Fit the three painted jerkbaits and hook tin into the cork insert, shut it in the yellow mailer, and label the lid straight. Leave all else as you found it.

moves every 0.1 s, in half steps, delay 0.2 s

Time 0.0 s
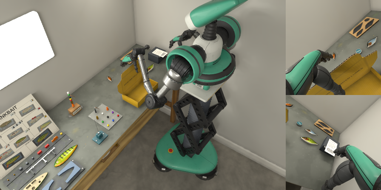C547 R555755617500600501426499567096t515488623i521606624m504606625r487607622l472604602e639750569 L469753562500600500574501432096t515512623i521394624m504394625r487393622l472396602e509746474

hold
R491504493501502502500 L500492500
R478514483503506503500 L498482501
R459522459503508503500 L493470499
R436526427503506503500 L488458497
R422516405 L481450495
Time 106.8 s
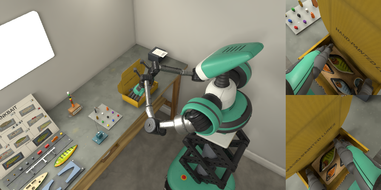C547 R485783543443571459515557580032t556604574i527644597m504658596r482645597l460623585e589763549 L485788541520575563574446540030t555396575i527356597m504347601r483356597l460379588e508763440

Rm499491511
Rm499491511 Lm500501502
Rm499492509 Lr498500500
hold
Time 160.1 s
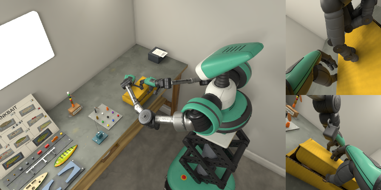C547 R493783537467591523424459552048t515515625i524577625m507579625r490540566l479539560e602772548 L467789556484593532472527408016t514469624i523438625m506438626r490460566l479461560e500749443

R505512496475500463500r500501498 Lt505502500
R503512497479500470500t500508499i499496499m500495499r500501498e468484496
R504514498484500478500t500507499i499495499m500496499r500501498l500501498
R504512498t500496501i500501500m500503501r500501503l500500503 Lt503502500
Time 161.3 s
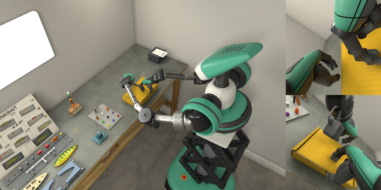C547 R496786535500600500417500556042t515519624i524576626m506576626r490541565l478539559e592768547 L465786557484594532472527408018t518471625i523438625m506438626r490460566l479461560e500748444

R512452493512500517500 L503444497e485474491
R512460493511500515500 L503458497
R508470494507500512500 L504472498
R505486496505500507500 L502486499
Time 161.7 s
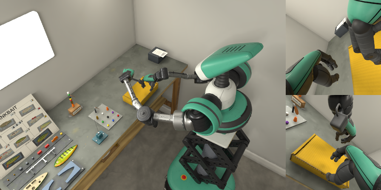C547 R498777534491599506418489556042t515519624i523576626m506576625r490540566l479539560e593768548 L465776557484593532472527408016t515469624i523438625m506438626r490460566l479461560e498743444

hold
R500500500
hold
hold
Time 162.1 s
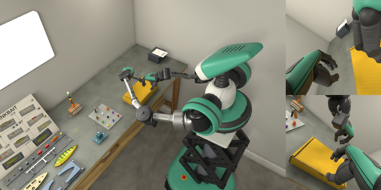C547 R498773533486598510419482556042t515519624i523575626m506576625r490540566l479539560e594768549 L466772557484593532472527408016t515469624i523438625m506438626r490460566l479461560e497741443

Rt500496501i500504501m500502501r500500501
Rt500487501i499513501m500509501r500497512l500499504
Rt500477501i498524500m499520502r498512541l501500525
Rt500474498i498524498m498525500r496544554l497523546
Rt500481497i498515498m498522499r496562542l492557540
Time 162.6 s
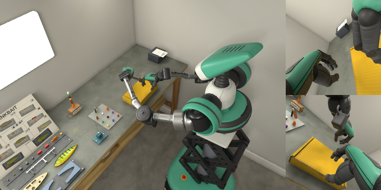C547 R498773533486598510419483556056t515511626i523584627m506581626r490538573l479538562e594768549 L466772557484593532472527408016t515469624i523438625m506438626r490460566l479461560e497741443

Ri499508497r499551517l491560520
Ri500504499r501524501l495544497
Rr501513498l500516494
R503496501498498501500t500502501i500493501m500497500r500502498l501489503 L502498499
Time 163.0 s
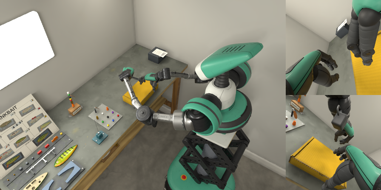C547 R498773533486598510419483556096t515489623i521603625m504605626r486594624l472586609e594768549 L466772557484593532472527408016t515469624i523438625m506438626r490460566l479461560e497741443

R512476503491496504500t500508502i500486502m500492500r500494499l501495503 L502496499
R530454509482492508500t500511501i500485501m500488500r500489499l501494503 L500492500497500499500
R558436523468486516500t500513501i500488500m500488500r500488500l501496502 L502492499
R582428539453480522500t500510500i500490500m500488500r500488500l501489502 L504494500495500498500
